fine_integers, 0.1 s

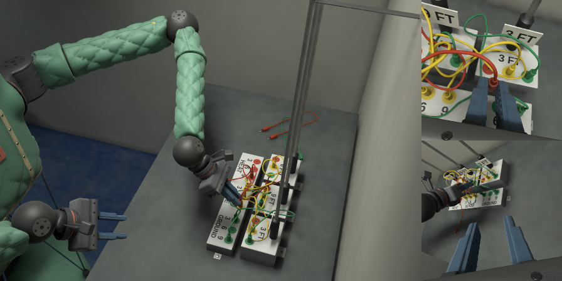R 629 -206 307, 60 58 -55, 31 -81 -50, 31. L 838 99 143, 71 -1 -71, -1 -100 1, 11. Base. Camera 1032 -835 1249, -21 71 -68, 95 30 1
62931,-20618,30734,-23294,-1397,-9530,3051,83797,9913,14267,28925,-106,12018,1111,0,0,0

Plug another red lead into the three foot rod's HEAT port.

62964,-20585,30724,-23312,-1407,-9529,3051,83849,9952,14230,28930,-99,12010,45,3,-4,1
